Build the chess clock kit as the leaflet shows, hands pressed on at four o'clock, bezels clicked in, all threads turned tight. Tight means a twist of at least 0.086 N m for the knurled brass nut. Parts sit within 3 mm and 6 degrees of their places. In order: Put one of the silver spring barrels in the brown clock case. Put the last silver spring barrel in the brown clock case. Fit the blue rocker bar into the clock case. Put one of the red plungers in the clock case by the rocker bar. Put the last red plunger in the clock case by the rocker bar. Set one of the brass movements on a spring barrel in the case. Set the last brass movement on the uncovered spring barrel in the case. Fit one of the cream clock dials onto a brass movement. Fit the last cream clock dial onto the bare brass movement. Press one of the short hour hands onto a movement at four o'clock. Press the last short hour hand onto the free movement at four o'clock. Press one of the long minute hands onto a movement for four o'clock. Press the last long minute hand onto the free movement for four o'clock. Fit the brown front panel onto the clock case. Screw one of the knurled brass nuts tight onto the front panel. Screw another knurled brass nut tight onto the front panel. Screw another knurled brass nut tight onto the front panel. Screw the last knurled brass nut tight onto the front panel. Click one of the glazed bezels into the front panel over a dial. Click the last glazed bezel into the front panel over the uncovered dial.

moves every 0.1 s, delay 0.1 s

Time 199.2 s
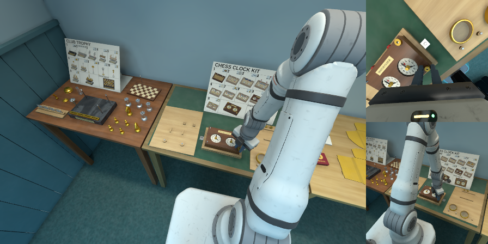C551 R572674350500600500572500431019e563528319

R500500500500467500500
R500499500500488500500
hold
hold
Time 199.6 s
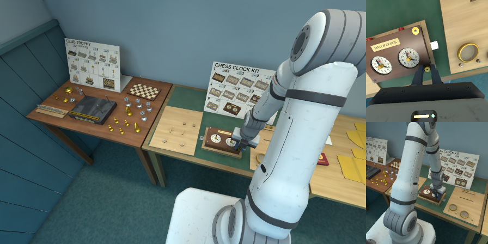C551 R572674350500600500589500455019e563528318

R500500500500500500490
hold
hold
hold
R500500500500504500500
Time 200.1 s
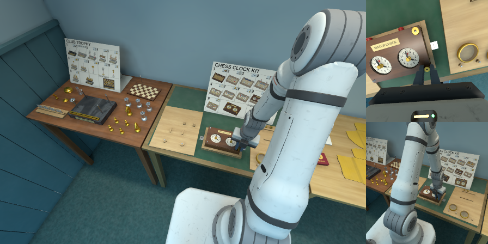C551 R572674350500600500589500455014e563528318

R500501500500524500495
R500501500500545500500
R500501500500555500500
R500501500500557500500
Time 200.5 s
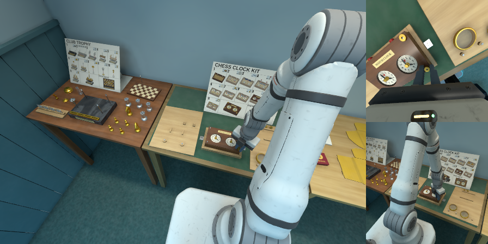C551 R572674350500600500553500415014e563528319

R500501500500557500500
R499501500500557500500
R499501500500557500500
R499501500500557500500
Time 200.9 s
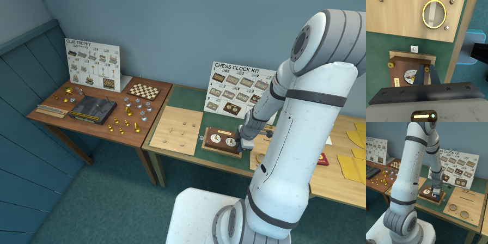C551 R572674350500600499462500408014e563528319

R499501500500557500500
R500501500500557500500
R500501500500557500500
R500501500500557500500
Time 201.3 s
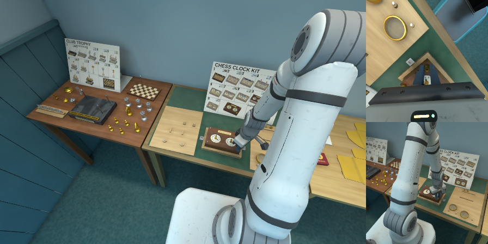C551 R572674350500600499406500467014e563528319

R500501500500557499500
R500501500500557499500
R500501500500557500500
R500501500501557500500
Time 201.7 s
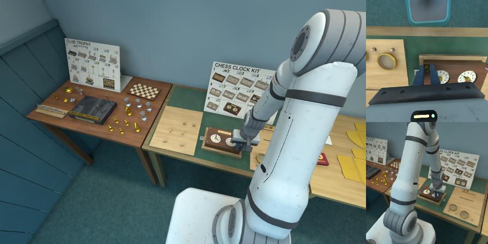C551 R572674350500600499408500539014e563528319

R500501500501557500500
R500501500500557500500
R500501500500557500500
R500501500500557500500
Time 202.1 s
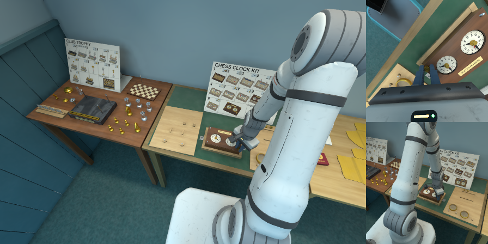C551 R572674350500600500478500598014e563528319

R500501500500558500500
R500501500500558500500
R500501500500557500500
R500501500500557500500
